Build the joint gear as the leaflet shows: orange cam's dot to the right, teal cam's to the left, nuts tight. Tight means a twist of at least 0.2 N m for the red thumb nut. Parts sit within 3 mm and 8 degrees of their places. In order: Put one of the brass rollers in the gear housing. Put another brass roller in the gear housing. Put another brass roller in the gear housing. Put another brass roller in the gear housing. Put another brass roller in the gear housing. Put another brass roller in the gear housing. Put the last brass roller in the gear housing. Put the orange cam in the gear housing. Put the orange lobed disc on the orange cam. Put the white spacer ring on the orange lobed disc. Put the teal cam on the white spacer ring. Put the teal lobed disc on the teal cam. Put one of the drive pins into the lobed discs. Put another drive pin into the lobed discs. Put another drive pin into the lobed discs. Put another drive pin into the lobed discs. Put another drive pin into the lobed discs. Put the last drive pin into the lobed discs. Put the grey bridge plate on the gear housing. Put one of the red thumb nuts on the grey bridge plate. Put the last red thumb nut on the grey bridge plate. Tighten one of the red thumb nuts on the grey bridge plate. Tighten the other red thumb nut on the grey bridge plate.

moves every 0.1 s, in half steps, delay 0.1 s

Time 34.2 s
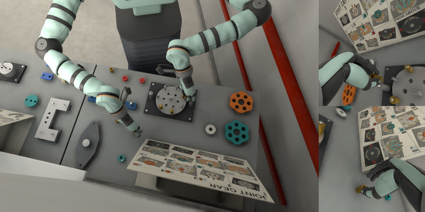C570 R467717305501600501562500422025t512520605i519558606m505558606e394663368 L519703333500600501451499587007t513471604i520454605m505450606e575643384

L496528499499504502500
L502516501t499494498i500501500
Lt499495499i500500501m500505498
hold
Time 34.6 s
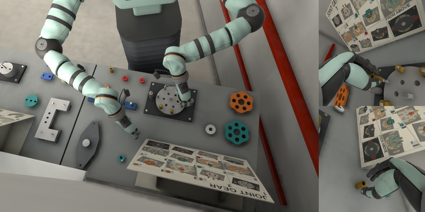C570 R465719304501600500561500421025t512520605i519558606m505558606e393664368 L517709332500600500454500589007t512472604i520454605m505450606e572648383

L500496503i500501500
hold
hold
R502496501
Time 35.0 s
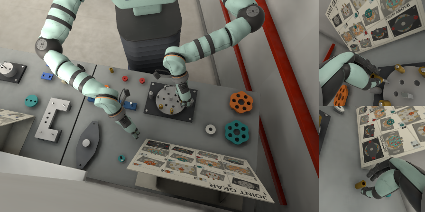C570 R465719304501600500561500421025t512520605i519558606m505558606e393664368 L517709332500600500454500589008t512472605i520454606m505450606e572648383

R503496503 L503496503
R503496503
hold
L500498503
